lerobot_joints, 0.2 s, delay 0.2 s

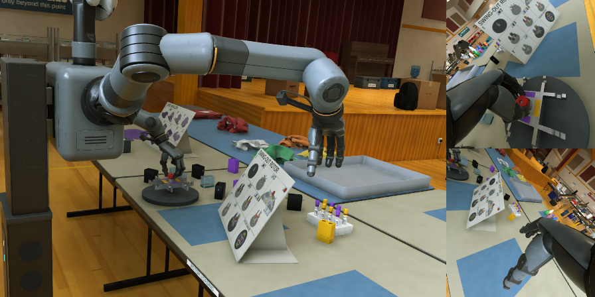R joints 58 124 -64 94 143 -63 -52, 439 -559 1182, -1 0 -100, 84 54 0, 96, tips 17 -13 122, 29 106 123, 6 107 125, -18 107 121. L joints 11 85 -36 116 91 -35 -26, 478 312 902, -2 -1 -100, -65 76 1, 23, tips 18 -28 123, 25 -67 124, 6 -67 124, -13 -41 57. Torso joints 730. Base. Camera -249 -1249 1425, 51 83 -23, 86 -51 8
{"right_j1.pos": 58.0, "right_j2.pos": 123.8, "right_j3.pos": -64.0, "right_j4.pos": 94.5, "right_j5.pos": 143.3, "right_j6.pos": -62.8, "right_j7.pos": -51.7, "right_grip.pos": 100, "right_thumb_x.pos": 16.9, "right_thumb_y.pos": -12.7, "right_thumb_z.pos": 121.9, "right_index_x.pos": 29.1, "right_index_y.pos": 106.0, "right_index_z.pos": 123.5, "right_middle_x.pos": 5.6, "right_middle_y.pos": 107.0, "right_middle_z.pos": 124.6, "right_ring_x.pos": -18.0, "right_ring_y.pos": 106.8, "right_ring_z.pos": 121.1, "left_j1.pos": 10.9, "left_j2.pos": 85.2, "left_j3.pos": -35.7, "left_j4.pos": 116.4, "left_j5.pos": 91.2, "left_j6.pos": -35.4, "left_j7.pos": -26.0, "left_grip.pos": 24, "left_thumb_x.pos": 17.8, "left_thumb_y.pos": -27.9, "left_thumb_z.pos": 123.4, "left_index_x.pos": 25.3, "left_index_y.pos": -66.8, "left_index_z.pos": 124.1, "left_middle_x.pos": 5.6, "left_middle_y.pos": -67.2, "left_middle_z.pos": 124.0, "left_ring_x.pos": -13.4, "left_ring_y.pos": -41.4, "left_ring_z.pos": 57.3, "t1.pos": 730.3, "forward.pos": 0.0, "left.pos": 0.0, "turn_left.pos": 0.0}

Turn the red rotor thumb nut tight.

{"right_j1.pos": 58.0, "right_j2.pos": 123.5, "right_j3.pos": -64.0, "right_j4.pos": 94.1, "right_j5.pos": 143.3, "right_j6.pos": -63.0, "right_j7.pos": -51.8, "right_grip.pos": 100, "right_thumb_x.pos": 16.8, "right_thumb_y.pos": -12.7, "right_thumb_z.pos": 121.9, "right_index_x.pos": 29.1, "right_index_y.pos": 105.9, "right_index_z.pos": 123.5, "right_middle_x.pos": 5.6, "right_middle_y.pos": 107.0, "right_middle_z.pos": 124.6, "right_ring_x.pos": -18.0, "right_ring_y.pos": 106.8, "right_ring_z.pos": 121.1, "left_j1.pos": 24.3, "left_j2.pos": 71.5, "left_j3.pos": -35.3, "left_j4.pos": 97.8, "left_j5.pos": 109.8, "left_j6.pos": -71.3, "left_j7.pos": -76.9, "left_grip.pos": 8, "left_thumb_x.pos": 16.8, "left_thumb_y.pos": -38.9, "left_thumb_z.pos": 120.4, "left_index_x.pos": 25.3, "left_index_y.pos": -62.0, "left_index_z.pos": 123.0, "left_middle_x.pos": 5.6, "left_middle_y.pos": -61.9, "left_middle_z.pos": 122.5, "left_ring_x.pos": -13.3, "left_ring_y.pos": -41.6, "left_ring_z.pos": 56.8, "t1.pos": 730.3, "forward.pos": 0.0, "left.pos": 0.0, "turn_left.pos": 0.0}
